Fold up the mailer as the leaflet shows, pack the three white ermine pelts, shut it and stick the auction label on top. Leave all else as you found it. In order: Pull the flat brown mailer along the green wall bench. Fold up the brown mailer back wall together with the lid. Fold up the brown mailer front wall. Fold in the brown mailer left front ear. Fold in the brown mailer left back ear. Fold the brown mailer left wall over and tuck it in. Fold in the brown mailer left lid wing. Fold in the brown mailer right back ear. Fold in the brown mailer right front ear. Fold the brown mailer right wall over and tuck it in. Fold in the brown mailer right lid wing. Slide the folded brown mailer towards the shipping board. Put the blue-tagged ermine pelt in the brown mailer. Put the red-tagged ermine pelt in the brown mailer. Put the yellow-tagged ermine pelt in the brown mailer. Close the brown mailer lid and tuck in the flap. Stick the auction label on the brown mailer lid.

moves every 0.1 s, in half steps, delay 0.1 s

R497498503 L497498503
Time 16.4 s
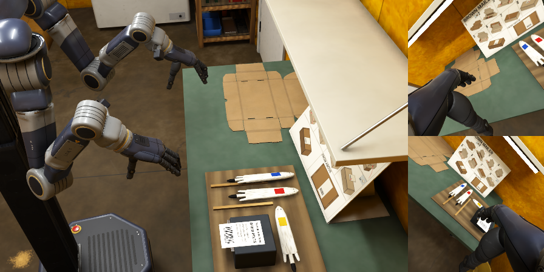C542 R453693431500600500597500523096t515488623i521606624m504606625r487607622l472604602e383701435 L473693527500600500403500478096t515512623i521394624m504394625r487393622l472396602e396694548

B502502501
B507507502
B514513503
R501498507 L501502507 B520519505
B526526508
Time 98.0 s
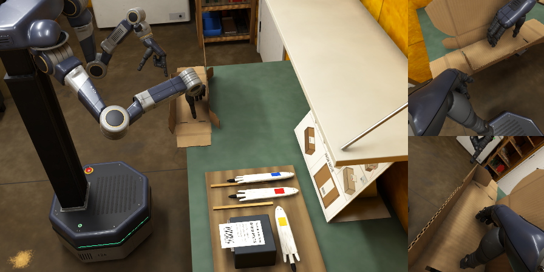C542 R474755575508600501498499600092t515494624i521600625m504601625r488601621l472599605e415710501 L431742621473587459404474508071t516513623i515396624m506457574r490460566l479461560e367746646

L533502485
L541502499
L541502505
L530502505
Li500497499
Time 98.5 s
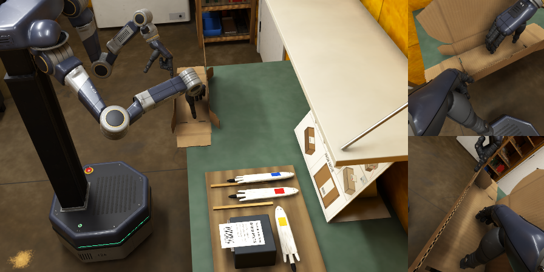C542 R475755575508600501498499600092t515494624i521600625m504601625r488601621l472599605e415710501 L440742619472587459404473509071t516513623i515397625m506456574r490460566l479461560e374745645

hold
Li500495498
Rm499504501 L490500513i500495498
L470498529i499494498
L476500556499500501500i500497499
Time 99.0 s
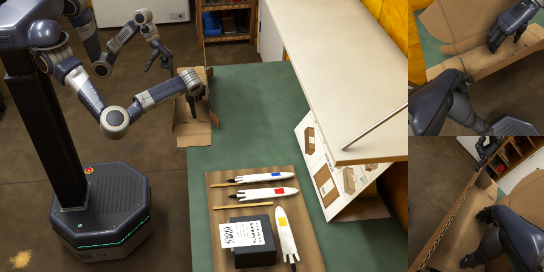C542 R475755575508600501498499600092t515494624i521600625m504601625r488601621l472599605e415710501 L437742622473587459404474508072t516513623i515395624m506457574r490460566l479461560e372746646

Rm498503501 L504502582499502504500i500499500
L548502579498504507500
L584502558498506510500
Rm499503501 L601502544498506513500
L605504540498506513500
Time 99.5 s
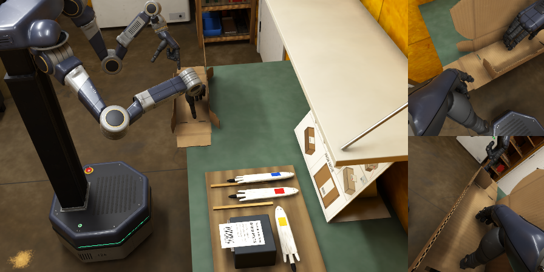C542 R475755575508600501498499600092t515493624i521600625m504600625r488601621l472599605e415710501 L450742639465584458406467512072t516513623i515394624m506457574r490460566l479461560e389740648

L606504534498504510500
L606502529500504508500
L607502519499502504500
L609502509496500501500
L591506487496500499500
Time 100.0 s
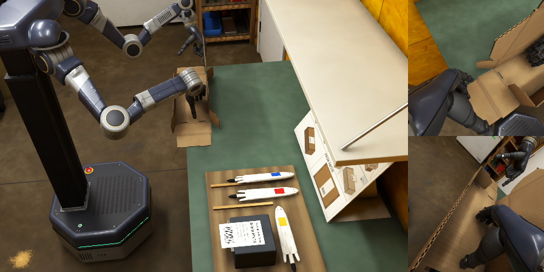C542 R475755575508600501498499600092t515493624i521600625m504600625r488601621l472599605e415710501 L478742646457579457410460517072t516513623i515394624m506457574r490460566l479461560e411724654

L566510464496498499500
L531512451496498499500
Rm498503502 L495512449496498499500
L462508461
L442502481501500499500
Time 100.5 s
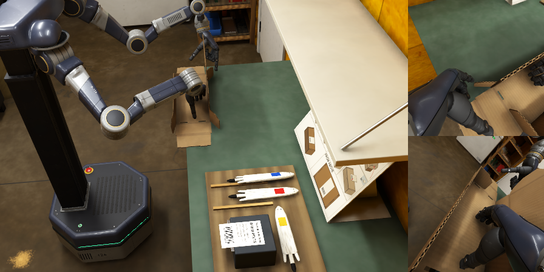C542 R475755575508600501498499600092t515493624i521600625m504600625r488601621l472599605e415710501 L483744635458578454409462518072t516513623i515394624m506457574r490460566l479461560e412724650

L434500489506500500500
L435500485510500502500
Rt503512503 L447500468516502502500
L461500451521502502500i500502500
Rm498504501 L481500440524500502500i500502501
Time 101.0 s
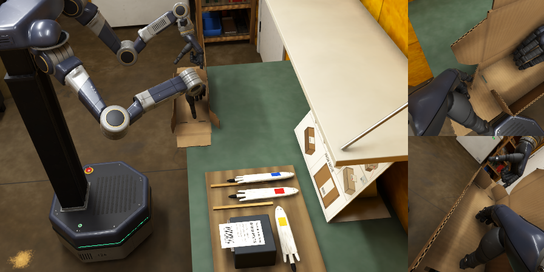C542 R475755575508600502498498600092t515493625i521600625m504600625r488601621l472599605e415710501 L467744628458583464409460513072t516513623i515394623m506457574r490460566l479461560e401733646

Rt503512502 L501502438523500503500
Rt503511502 L512500446520502503500
L518502458516502502500i501500500
Rt503510502 L520502466508500500500
L520500472506500500500
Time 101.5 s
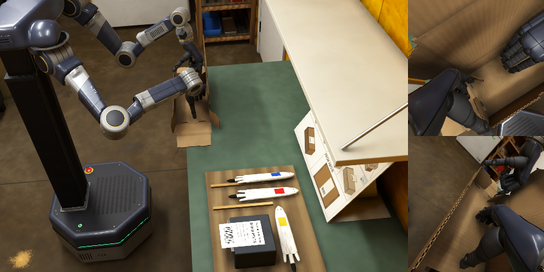C542 R475755575508600502498499600092t515493625i521600625m504600625r488601621l472599605e415710501 L470744614457588479410457506070t516513623i515399625m506457574r490460566l479461560e405730640

L516500482i501496499
Li501495498
Rt503509502 L503502500i501494498
Li501495498
Li501494498
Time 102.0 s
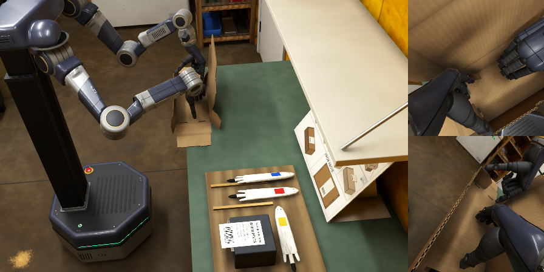C542 R475755575508600502498499600092t515493625i521600625m504600625r488601621l472599605e415710501 L471744613457588480410457506071t516513623i516396624m506457574r490460566l479461560e406729639

hold
Rt503508501
hold
hold
Li499498499
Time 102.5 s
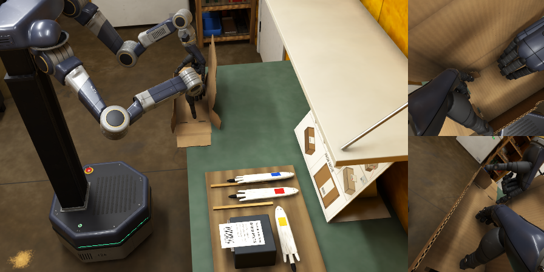C542 R475755575508600502498499600092t515493624i521600625m504600625r488601621l472599605e415710501 L471744613457588479410457506073t516513623i516393623m506457574r490460566l479461560e406729639

Li499499499
Rm498505502
Li499499499
hold
Rt502509502
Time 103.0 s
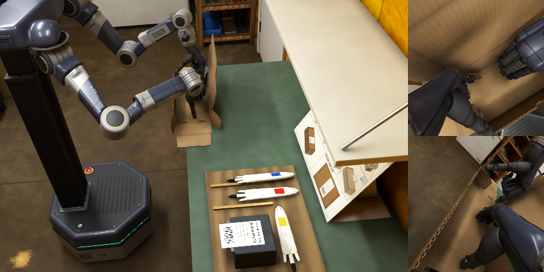C542 R475755575508600502498498600092t515493624i521600625m504600626r488601621l472599605e415710501 L471744613457588479410457506071t516513623i515397624m506457574r490460566l479461560e406729639

Rm498505501 Li500495498
Li501494498
Rt503510502
Li501494498
hold
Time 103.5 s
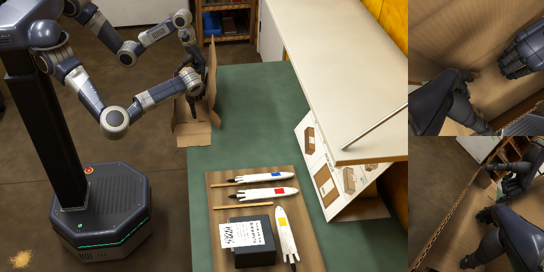C542 R475755575508600502498498600092t515493624i521600625m504600626r488601621l472599605e415710501 L471744613457588479410457506073t516513623i516392623m506457574r490460566l479461560e406729639

hold
Rm498505500
Li500499500
Li499500500
hold
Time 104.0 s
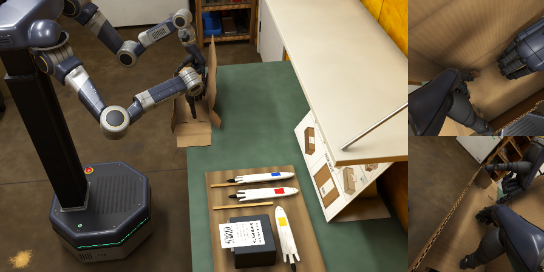C542 R475755575508600501498499600092t515493624i521600625m504600625r488601621l472599605e415710501 L471744613457588479410457506073t515513623i516392623m506457574r490460566l479461560e406729639

L498502510i499501500
Rt503510502m498505501 L487500535497500500500
L479500562492500500500
L485500576487500501500
L497500578484500501500i500501501
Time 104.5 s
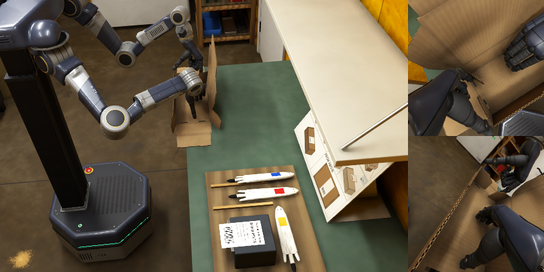C542 R475755575508600501498499600092t515493624i521600625m504600625r488601621l472599605e415710501 L467743624458587475410458508073t516513623i515393623m506457574r490460566l479461560e403732644

Rt503511502 L517502564476500501500
L535504547466500499500
L545502529462500498500
Rm499505502 L546504516462500498500
L541504505463500499500
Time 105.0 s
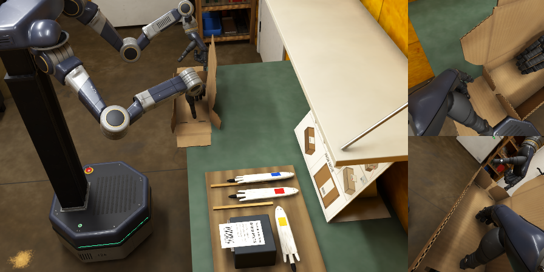C542 R475755575508600501498499600092t515493624i521600625m504600625r488601621l472599605e415710501 L476743634458575450409463521072t516513623i515394624m506457574r490460566l479461560e407729649

L535506496465500498500
L530506488463498497500
Rt503512502 L522506476465498498500
L511506459477500500500
L499504453489500500500e491508473
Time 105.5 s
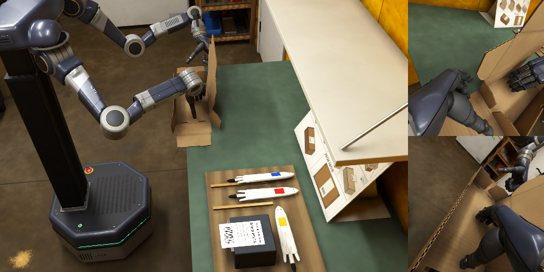C542 R475755575508600502498498600092t515493624i521600625m504600625r488601621l472599605e415710501 L482743626459557429409473531072t516513623i515395624m506456574r490460566l479461560e410726649

Rm498506501 L482502470494498500500
L470502490
L466502499
Rm498505501 L470502501
L484502501
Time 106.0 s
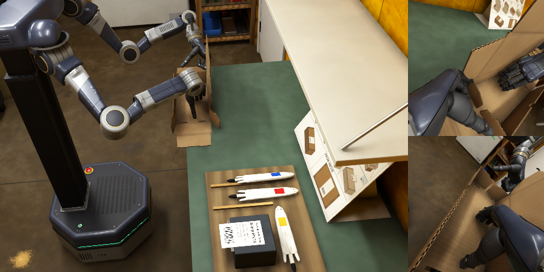C542 R475755575508600502498499600092t515494624i521600625m504601625r488601621l472599605e415710501 L475743624460556427408474530074t516513623i515392623m506457574r490460566l479461560e403732645

L496502501i500503501
Li500505502
Rm497505501 L504502507i500507503
L522500526
L529500550t500498501
